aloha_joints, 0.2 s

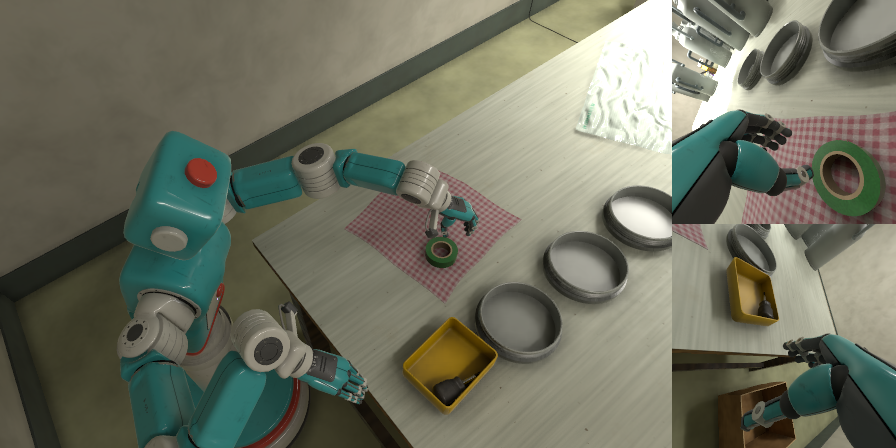R joints 121 59 -65 114 -98 100 -128, 385 -175 128, 0 0 -100, 100 0 0, 63, tips 10 -8 81, 14 70 82, 3 70 83, -8 70 80, -19 69 68. L joints 117 21 -85 45 68 -74 39, 561 155 63, 0 0 -100, -97 -24 0, 31, tips 10 -10 82, 14 -52 83, 3 -52 83, -8 -52 81, -18 -53 72. Torso joints 83. Camera 482 -403 809, -16 59 -79, 98 16 -9
[2.034, 0.367, -1.478, 0.792, 1.183, -1.296, 0.684, 0.50, 0.010, -0.010, 0.082, 0.014, -0.052, 0.083, 0.003, -0.052, 0.083, -0.008, -0.052, 0.081, -0.018, -0.053, 0.072, 2.114, 1.025, -1.143, 1.981, -1.710, 1.739, -2.237, 1.00, 0.010, -0.008, 0.081, 0.014, 0.070, 0.082, 0.003, 0.070, 0.083, -0.008, 0.070, 0.080, -0.019, 0.069, 0.068, 0.083]

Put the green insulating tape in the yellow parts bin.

[1.988, 0.391, -1.489, 0.851, 1.155, -1.277, 0.738, 0.50, 0.010, -0.010, 0.082, 0.014, -0.052, 0.083, 0.003, -0.052, 0.083, -0.008, -0.052, 0.081, -0.018, -0.053, 0.072, 2.114, 1.025, -1.143, 1.981, -1.710, 1.738, -2.237, 1.00, 0.010, -0.008, 0.081, 0.014, 0.069, 0.082, 0.003, 0.070, 0.083, -0.008, 0.070, 0.080, -0.019, 0.069, 0.068, 0.083]
